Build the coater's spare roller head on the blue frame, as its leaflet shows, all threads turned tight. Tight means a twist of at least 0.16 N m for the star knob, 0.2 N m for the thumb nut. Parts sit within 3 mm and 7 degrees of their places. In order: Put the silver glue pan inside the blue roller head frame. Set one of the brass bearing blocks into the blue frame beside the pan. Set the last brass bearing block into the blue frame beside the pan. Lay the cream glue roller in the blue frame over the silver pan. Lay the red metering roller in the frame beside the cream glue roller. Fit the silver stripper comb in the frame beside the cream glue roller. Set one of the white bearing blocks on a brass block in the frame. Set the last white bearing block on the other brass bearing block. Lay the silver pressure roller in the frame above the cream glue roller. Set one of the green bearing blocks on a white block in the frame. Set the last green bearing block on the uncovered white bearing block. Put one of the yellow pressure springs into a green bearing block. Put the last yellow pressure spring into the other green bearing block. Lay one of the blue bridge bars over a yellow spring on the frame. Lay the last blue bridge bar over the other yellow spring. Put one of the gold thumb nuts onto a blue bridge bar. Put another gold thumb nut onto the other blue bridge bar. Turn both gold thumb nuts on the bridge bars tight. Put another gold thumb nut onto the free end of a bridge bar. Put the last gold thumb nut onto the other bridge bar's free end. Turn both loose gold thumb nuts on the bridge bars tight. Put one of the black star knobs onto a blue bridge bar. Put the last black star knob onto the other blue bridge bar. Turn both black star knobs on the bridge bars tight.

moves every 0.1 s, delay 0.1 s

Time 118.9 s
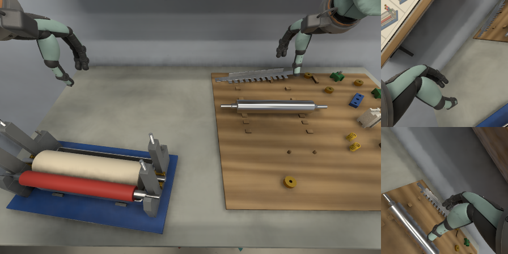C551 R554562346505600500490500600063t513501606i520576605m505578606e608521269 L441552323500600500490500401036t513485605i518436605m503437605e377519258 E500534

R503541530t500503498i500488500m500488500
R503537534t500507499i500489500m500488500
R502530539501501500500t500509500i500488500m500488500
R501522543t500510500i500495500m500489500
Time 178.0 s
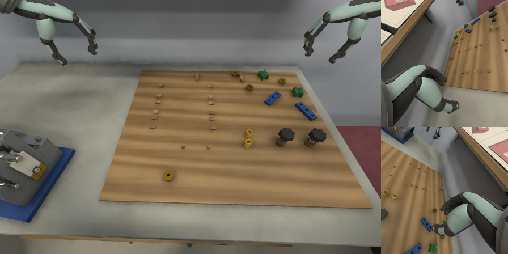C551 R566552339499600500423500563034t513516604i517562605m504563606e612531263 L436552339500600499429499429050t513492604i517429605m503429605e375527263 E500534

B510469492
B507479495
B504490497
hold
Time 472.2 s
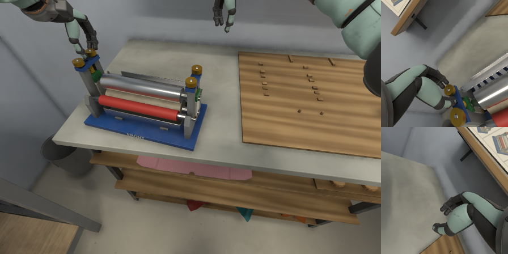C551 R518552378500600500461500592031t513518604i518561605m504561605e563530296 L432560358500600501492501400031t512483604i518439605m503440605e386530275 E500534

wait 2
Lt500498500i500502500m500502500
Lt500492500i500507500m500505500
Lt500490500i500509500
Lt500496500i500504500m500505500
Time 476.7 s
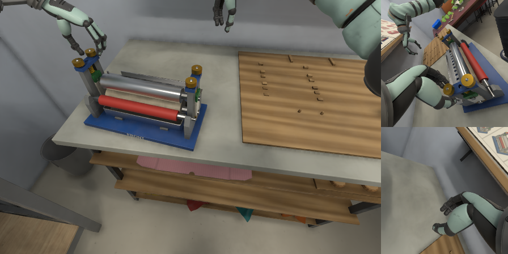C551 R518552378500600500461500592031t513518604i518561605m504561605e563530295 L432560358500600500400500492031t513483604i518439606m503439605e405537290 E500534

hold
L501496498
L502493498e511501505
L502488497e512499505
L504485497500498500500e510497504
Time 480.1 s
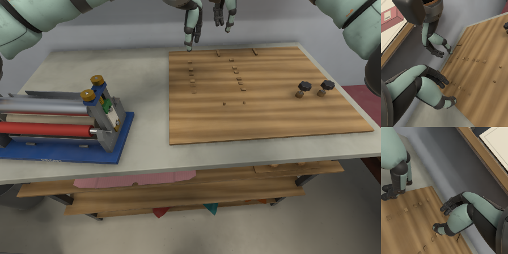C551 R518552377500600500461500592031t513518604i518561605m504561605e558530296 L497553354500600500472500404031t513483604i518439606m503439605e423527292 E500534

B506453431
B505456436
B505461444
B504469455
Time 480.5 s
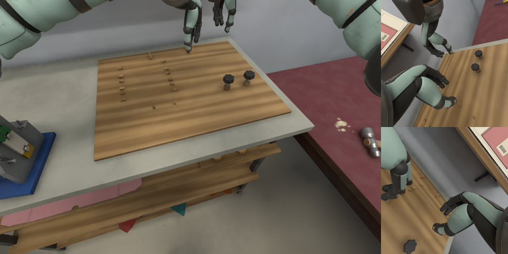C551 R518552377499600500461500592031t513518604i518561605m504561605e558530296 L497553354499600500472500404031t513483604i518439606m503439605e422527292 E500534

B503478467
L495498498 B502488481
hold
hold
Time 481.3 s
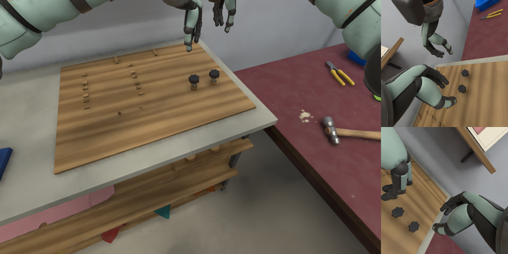C551 R518552378500600500461500592031t513518604i518561605m504561605e563531296 L497552354500600500472500404031t513483604i518439606m503439605e428527295 E500534

R498509498500497500500t500490500i500510500m500510500
R496519499500494500500i500509500
R496528499500492500500
R496538499500491500500
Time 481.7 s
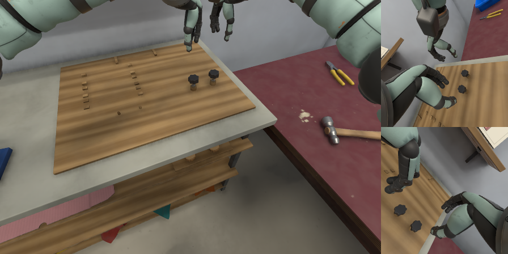C551 R517559378500600500455500589048t513509604i518570606m504569605e564534296 L497552354500600500472500404031t513483604i518439606m503439605e428527295 E500534

R496543499501490500500
R497542499501491500500
R497536499500494501500
R498524498
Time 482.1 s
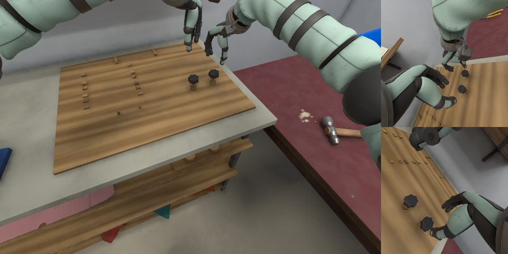C551 R515578378500600500443500582050t513508604i518571605m504571605e566545297 L497552354500600500472500404031t513483604i518439606m503439605e428527295 E500534

R499511498500499500500
R500503498
hold
hold
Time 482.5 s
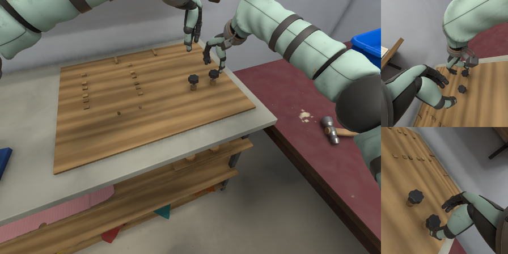C551 R515583378500600500442500581050t513508604i518571605m504571605e566549297 L497552354500600500472500404031t513483604i518439606m503439605e428527295 E500534

R501500496
R502503494
R502507495
R501511497
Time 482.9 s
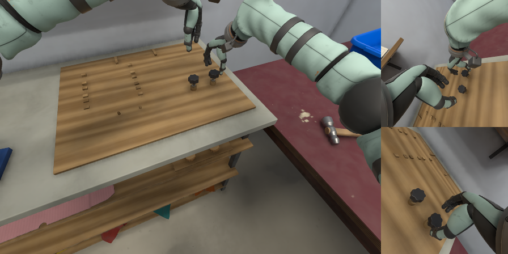C551 R516585377500600500442500581050t513508604i518571605m504571605e568550297 L497552354500600500472500404031t513483604i518439606m503439605e428527295 E500534

R500510498
R500507498
R500504498
hold
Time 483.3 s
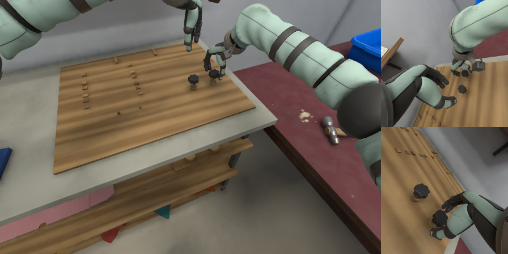C551 R516589377500600500442500581050t513508604i518571605m504571605e569553296 L497552354500600500472500404031t513483604i518439606m503439605e428527295 E500534

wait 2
Rt500506500i500495500m500495500 Lt500506500i500494499m500494500
Lt500509500i500490499m500491500
Li500491500
Rt500505500i500495500m500495500
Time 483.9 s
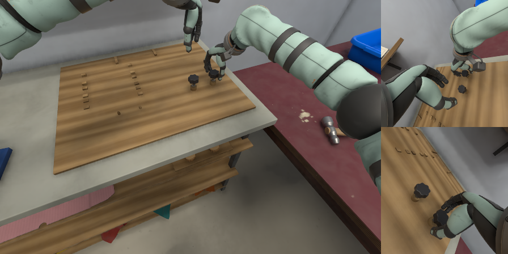C551 R516590377500600500442500581044t513511604i518567605m504567605e569553296 L497552354500600500472500404040t513487604i518435605m503434605e428527295 E500534

Ri500495500m500495500
Rt500504500i500495500
Rt500504500i500494500m500495500
Rt500504500i500494500m500496500
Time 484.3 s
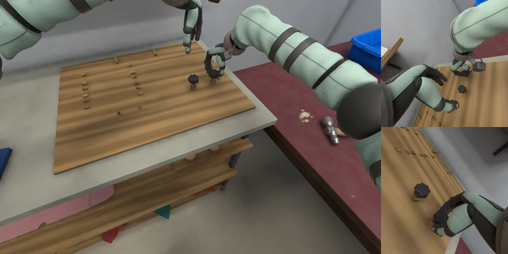C551 R516590377500600500442500581034t513516604i518562605m504562605e569553296 L497552354500600500472500404049t513492604i518429605m503430605e428527295 E500534

Rt500504500i500494500m500496500
Rt500501500i500498499m499500500
Rt500507499i499495499m500499500
Rt501512497i499493498m500498499
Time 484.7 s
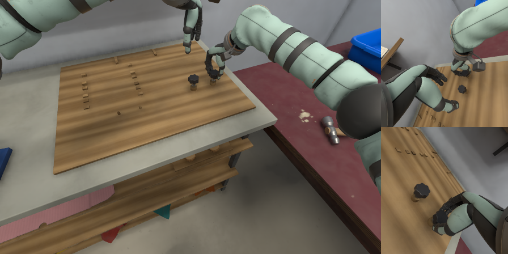C551 R516589377500600500442500581029t513517605i518558606m504559605e569553296 L497552354500600500472500404050t513492604i518429605m503430605e428527295 E500534

R500498498t501514497i499491498m500496499
Rt501514497i500489498m500495499
R500496498i500489497 L499501500
R500494498 L499505503
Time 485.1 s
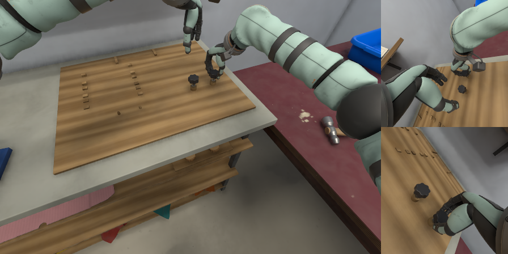C551 R516590377500600500442500581027t513519604i518558606m503559605e569553296 L497552354500600500472500404050t513492604i518429605m503430605e428527295 E500534

R501490496500497500500 L500511508
R503484492500494500500 L501520515
R506476487500489500500e507490499 L502529520
R508467483500484500500 L502535524500499500500
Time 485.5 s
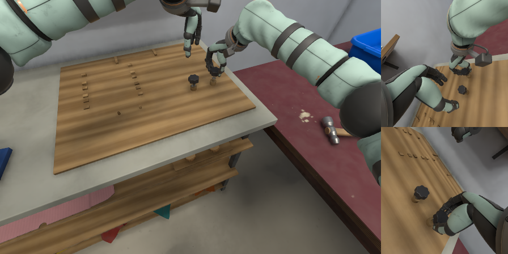C551 R516586376500600500438500579027t512519604i518558605m503559605e570552296 L497558359500600500472500404050t513492604i518429605m503430605e430531296 E500534

R510458479500479500500 L502539524
R511451475500475500500 L501540520
R512448473500474500500 L500534513
R512447473500474500500 L499524506
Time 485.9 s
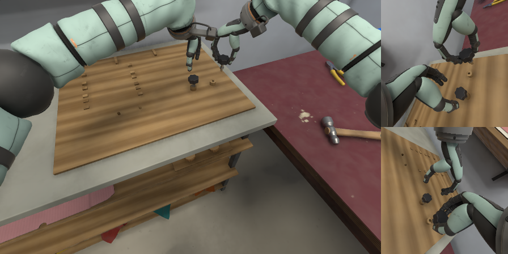C551 R521569368500600501417500556027t512519604i518558605m503559605e576545295 L498576369500600499473499404050t513492604i518429605m503430605e436541298 E500534

R510452475499476499500 L499514501
R508461479499480499500 L499505499
R506471485500485500500
R504480490500490500500
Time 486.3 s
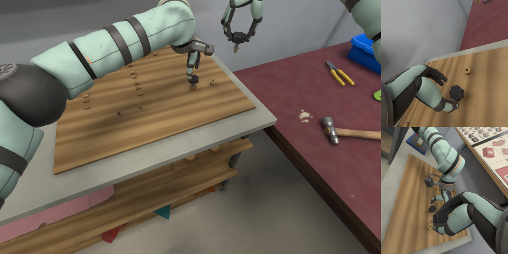C551 R526549358500600501403500524027t512519604i518558605m503559605e575535294 L498583371500600500473500404050t513492604i518429605m503430605e437546298 E500534

R502489493499495500500
R500495496
hold
hold
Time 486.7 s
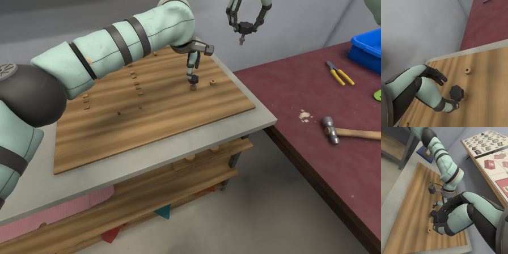C551 R527544356500600500401500515027t512519604i518558605m503559605e574532294 L498583371500600500473500404050t513492604i518429605m503430605e437546298 E500534

hold
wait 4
L501500497
L502503496
L501508496
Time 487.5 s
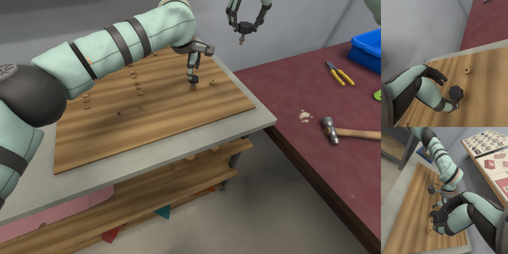C551 R527544356500600500401500515027t512519604i518558605m503559605e574532294 L498584371500600500473500404050t513492604i518429605m503430605e437546298 E500534

L500512498
L500511499
L500507498
Rt502514497i499491498m501495498 L499503498
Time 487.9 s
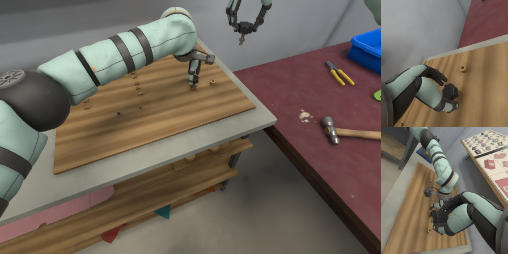C551 R527544356500600500401500515027t512519604i518558605m503559605e574532294 L499589371500600500473500404050t513492604i518429605m503430605e437548298 E500534

hold
hold
Lt500496500i500503500m500502500
Lt500494500i500505500m500505500
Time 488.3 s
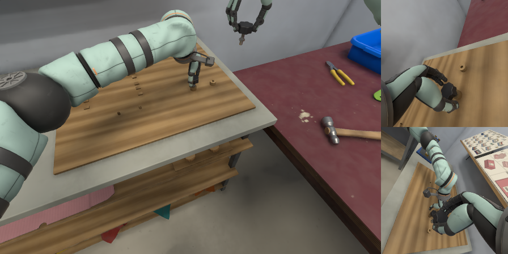C551 R527544356500600500401500515027t513518604i518558606m504558605e574532294 L499590371500600500473500404050t513492604i518429605m503430605e436549298 E500534

hold
Lt500495500i500505500m500505500
Lt500496500i500505500m500504500
Lt500496500i500505500m500504500
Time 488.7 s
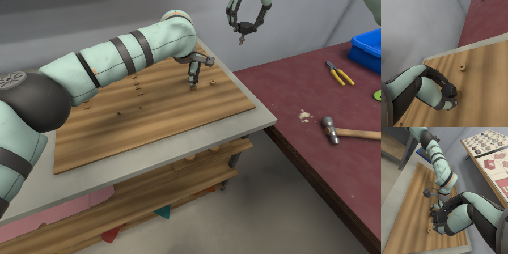C551 R527544356500600500401500515027t513518604i518558606m504558605e574532294 L499590371500600500473500404038t513486604i518435606m503435605e436549298 E500534

Lt500497500i500505500m500504500
Lt500496500i500506500m500504500
Li500506500m500504500
Lt500501500i500501500m500504501
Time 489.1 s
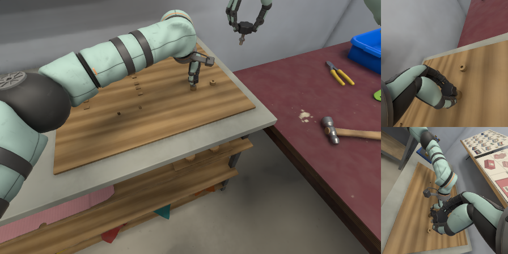C551 R527544356500600500401500515027t513518604i518558606m504558605e574532294 L499590371500600500473500404030t513483604i518440606m503440605e436549298 E500534

Lm500504500
Lm500505500
Lt500496499i500505499m500500499
Lt500490498i500508498m500501499
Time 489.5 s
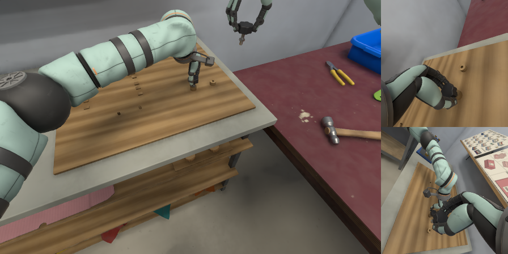C551 R527544356500600500401500515027t513518604i518558606m504558605e574532294 L499590371500600500473500404030t513485605i518441606m503444605e436549298 E500534

Lt501486498i500510498m501502499
Lt501489498i499507498
R500498498
Lm500503499
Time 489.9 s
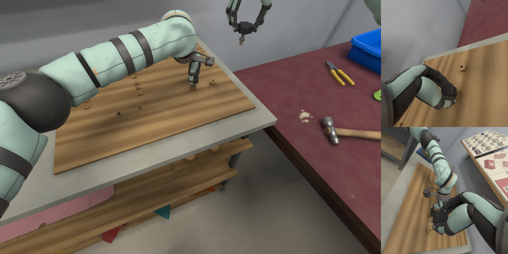C551 R527544356500600500401500515027t513518604i518558606m504558605e574532294 L499590371500600500473500404028t513482604i518442605m504443605e436549298 E500534

hold
L499496498
L497493498501499499500
L490489497501495499500
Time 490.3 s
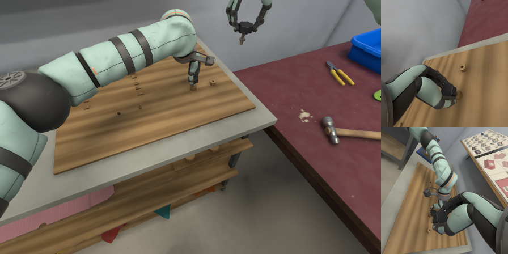C551 R527544356500600500401500515027t513518604i518558606m504558605e574532294 L498589371500600500473500404028t513482604i518442605m503443605e436549298 E500534

Rt500514497 L483485495500491500500
L473480493499487500500
L464474492500483500500e478482497
R499497497 L456469491500479500500t500489498i500509498e475477495
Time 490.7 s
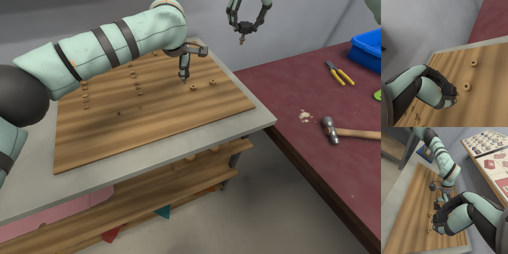C551 R527544356500600500401500515027t513518604i518558606m504558605e574532294 L489582369501600500489500401028t513482604i518442605m503443605e430545298 E500534

R497495497501499500500 L451466490499476500500t500488498m500504499
R492496494501497500500 L449465490499475500500t500486497i500510498
R485497489500494500500 L449464491500475501500
R474499483500491500500 L449464491500475501500t501486497
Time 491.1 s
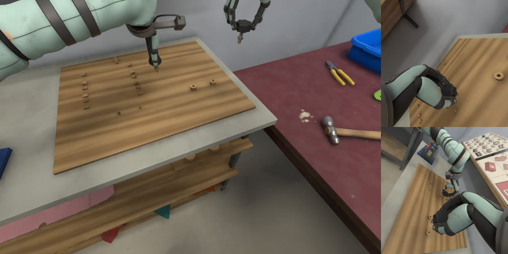C551 R525543354500600501401500512027t513518604i518558606m504558605e573532294 L468568366501600501525501403027t512482604i518442605m503443605e417535294 E500534

R464500479500488500500 L449465490499475500500
R460501476500486500500 L450465490499475500500
R459501476500485500500 L452466490499476501500
R467500480500488500500 L459471491500480501500
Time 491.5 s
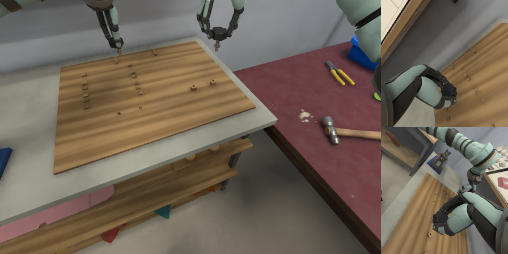C551 R509544346500600501400500493027t513518604i518558606m504558605e568533295 L446553362500600501559500419027t512482604i518442605m503443605e409524289 E500534

R477499485500492500500 L467476493500483501500
R488499491499495501500 L478483495500488500500
R497499496 L488489497500493500500
R500499498 L495494498t502491498i499507498m500503499
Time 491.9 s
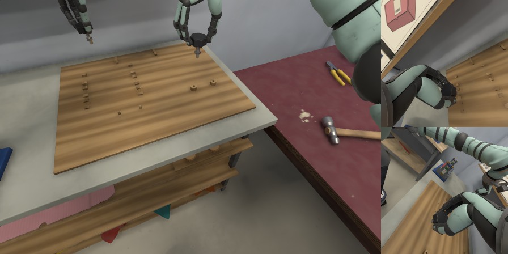C551 R500544341500600500402500482027t513518604i518558606m504558605e562533296 L433545360501600501575500434027t512482604i518442605m503443605e407518285 E500534

hold
hold
hold
hold
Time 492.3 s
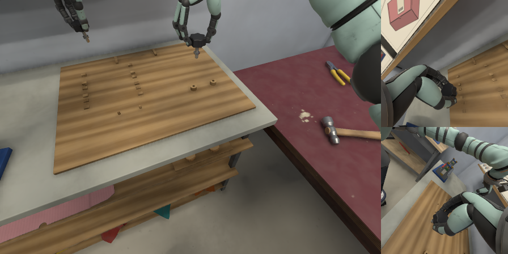C551 R500544341500600500402500482027t513518604i518558606m504558605e562533296 L432544360500600501576500435027t513483604i518442605m503443605e407517284 E500534

hold
R502499499
L502498499
hold
hold
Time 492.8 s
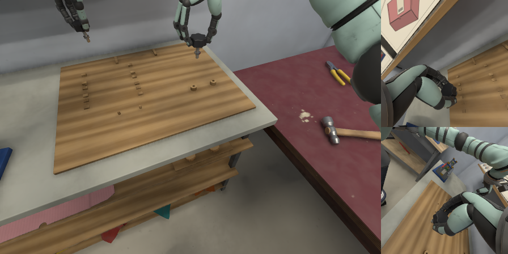C551 R500544341500600500402500482027t513518604i518558606m504558605e562534296 L433544360500600501576500435027t513483604i518442605m503443605e407517284 E500534

hold
B499502503
Lt500490498m501502499 B497509513
B494518527
R495498497501500499500 B490527540
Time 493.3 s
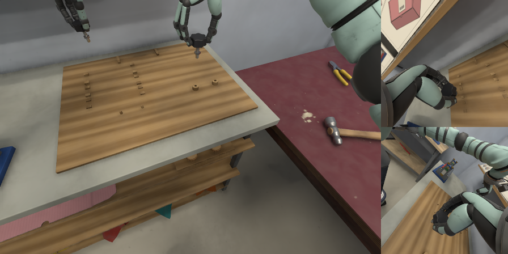C551 R500544341499600500402499482027t513518604i518558606m504558605e560533296 L432544360499600501576501435027t513483604i518442605m503443605e405517284 E500534

B487535551
B484541561
B482545568
B481547572
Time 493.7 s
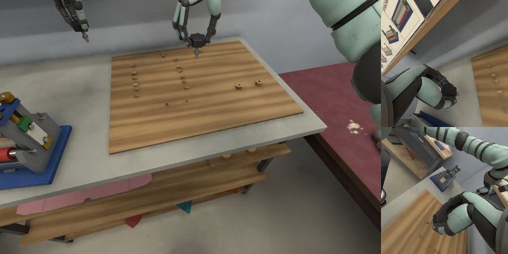C551 R500544340500600500402500482027t513518604i518558606m504558605e562533296 L432544359500600501576500435028t513483604i518442605m504443605e406517284 E500534

B481548572
R501498498 B482546570
B483543566
L503498498 B485538558
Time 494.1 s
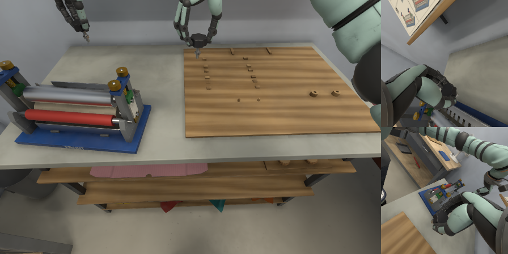C551 R500544341500600500402500482027t513518604i518558606m504558605e563533296 L433544360500600501576500435028t513483604i518442605m504443605e407517284 E500534

B488531547
B491524535
B495515522
hold
